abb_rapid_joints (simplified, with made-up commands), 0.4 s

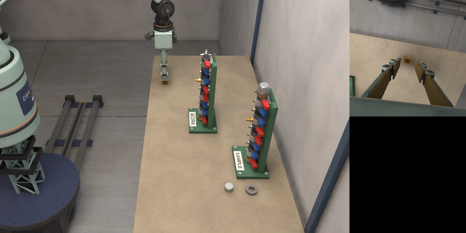R joints -25 54 108 -1 19 24, 704 309 61, 0 -1 -100, -3 100 -1, 53. Torso joints 159. Base. Camera 777 -1170 977, -1 78 -63, 100 1 -1
MoveAbsJ [-24.8,54.1,107.6,-1.0,18.6,24.1], v10, fine, tool0;
g_MoveTo 53.4;
Set_torso [159.4];
Set_base [0.0,0.0,0.0];

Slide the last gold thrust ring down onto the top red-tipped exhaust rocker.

MoveAbsJ [-24.7,54.9,107.4,-0.6,17.9,23.5], v30, fine, tool0;
Set_base [0.0,-0.1,0.0];
